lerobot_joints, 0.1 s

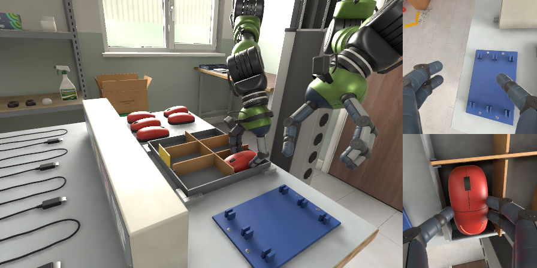R joints -50 27 46 26 -50 127, 416 218 41, 0 -14 -99, 0 -99 14, 45, tips 0 -31 145, 12 30 147, -12 31 147. L joints 39 -9 107 38 -88 40, 470 426 172, 58 30 -76, 10 -95 -30, 79, tips 0 49 146, 12 -48 146, -12 -48 147. Torso joints 764. Camera 792 585 333, -49 -77 -41, -85 52 4
{"right_j1.pos": -50.0, "right_j2.pos": 27.0, "right_j3.pos": 46.0, "right_j4.pos": 26.3, "right_j5.pos": -50.4, "right_j6.pos": 127.2, "right_grip.pos": 36, "right_thumb_x.pos": 0.0, "right_thumb_y.pos": -31.2, "right_thumb_z.pos": 144.7, "right_index_x.pos": 11.5, "right_index_y.pos": 30.3, "right_index_z.pos": 146.8, "right_middle_x.pos": -11.5, "right_middle_y.pos": 31.3, "right_middle_z.pos": 146.7, "left_j1.pos": 38.9, "left_j2.pos": -8.8, "left_j3.pos": 107.5, "left_j4.pos": 37.9, "left_j5.pos": -87.9, "left_j6.pos": 40.3, "left_grip.pos": 63, "left_thumb_x.pos": 0.0, "left_thumb_y.pos": 48.8, "left_thumb_z.pos": 145.5, "left_index_x.pos": 11.5, "left_index_y.pos": -47.8, "left_index_z.pos": 146.5, "left_middle_x.pos": -11.5, "left_middle_y.pos": -47.6, "left_middle_z.pos": 146.5, "t1.pos": 763.8}

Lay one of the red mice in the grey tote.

{"right_j1.pos": -49.9, "right_j2.pos": 26.6, "right_j3.pos": 47.1, "right_j4.pos": 26.0, "right_j5.pos": -51.1, "right_j6.pos": 127.7, "right_grip.pos": 38, "right_thumb_x.pos": 0.0, "right_thumb_y.pos": -33.1, "right_thumb_z.pos": 144.7, "right_index_x.pos": 11.5, "right_index_y.pos": 32.3, "right_index_z.pos": 146.8, "right_middle_x.pos": -11.5, "right_middle_y.pos": 33.3, "right_middle_z.pos": 146.7, "left_j1.pos": 38.9, "left_j2.pos": -8.8, "left_j3.pos": 107.5, "left_j4.pos": 37.9, "left_j5.pos": -87.9, "left_j6.pos": 40.3, "left_grip.pos": 63, "left_thumb_x.pos": 0.0, "left_thumb_y.pos": 49.1, "left_thumb_z.pos": 145.5, "left_index_x.pos": 11.5, "left_index_y.pos": -48.4, "left_index_z.pos": 146.5, "left_middle_x.pos": -11.5, "left_middle_y.pos": -48.0, "left_middle_z.pos": 146.5, "t1.pos": 763.8}
